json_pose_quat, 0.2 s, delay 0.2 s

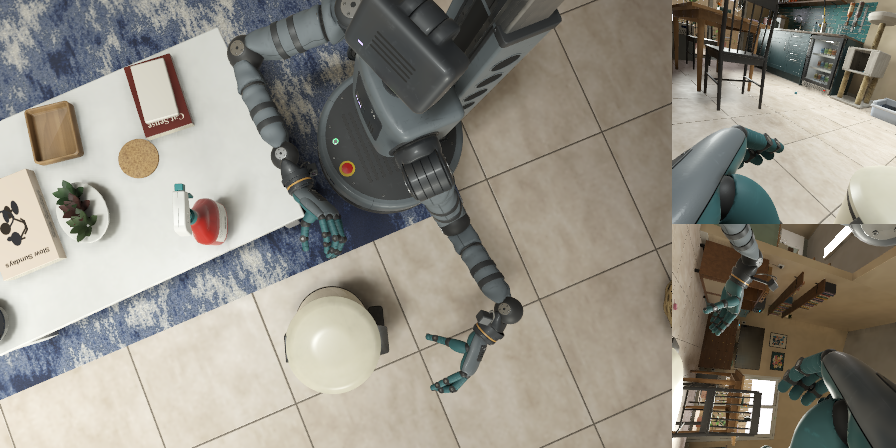R 324 242 527, 47 85 -23, -75 52 41, 56, tips 15 11 124, 21 82 125, 4 82 125, -12 83 122, -28 84 110. L 174 602 416, 80 -13 -58, -32 -91 -25, 96, tips 15 13 123, 21 -106 124, 4 -106 125, -13 -107 122, -28 -104 102. Camera 311 259 1465, -4 -6 -100, -92 38 2
{"right": {"position": [0.324, 0.242, 0.527], "rotation": [0.454, -0.244, 0.744, 0.425], "gripper": 0.056, "thumb": [0.015, 0.011, 0.124], "index": [0.021, 0.082, 0.125], "middle": [0.004, 0.082, 0.125], "ring": [-0.012, 0.083, 0.122], "little": [-0.028, 0.084, 0.110]}, "left": {"position": [0.174, 0.602, 0.416], "rotation": [0.035, -0.866, 0.206, -0.454], "gripper": 0.096, "thumb": [0.015, 0.013, 0.123], "index": [0.021, -0.106, 0.124], "middle": [0.004, -0.106, 0.125], "ring": [-0.013, -0.107, 0.122], "little": [-0.028, -0.104, 0.102]}}

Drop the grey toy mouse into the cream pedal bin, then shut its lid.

{"right": {"position": [0.324, 0.242, 0.526], "ring": [-0.012, 0.082, 0.121], "little": [-0.028, 0.084, 0.109]}, "left": {"position": [0.171, 0.602, 0.420]}}
